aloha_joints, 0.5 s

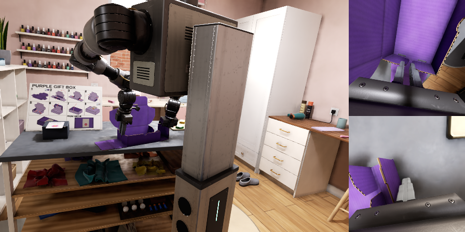R joints 66 42 -111 104 -45 -38 -29, 452 -253 816, 27 0 -96, -16 -99 -4, 0. L joints 79 -2 -117 88 -64 -21 86, 477 40 865, 20 -1 -98, -98 8 -20, 14. Torso joints 850. Base. Camera -510 582 1238, 71 -67 -23, -67 -74 9
[1.381, -0.038, -2.042, 1.531, -1.117, -0.374, 1.492, 0.13, 1.143, 0.735, -1.938, 1.822, -0.781, -0.670, -0.506, 0.00, 0.850, 0.000, 0.000, 0.000]

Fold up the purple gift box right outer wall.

[1.370, -0.037, -2.046, 1.510, -1.104, -0.363, 1.473, 0.14, 1.131, 0.812, -1.898, 1.860, -0.670, -0.590, -0.590, 0.00, 0.849, 0.000, 0.000, 0.000]
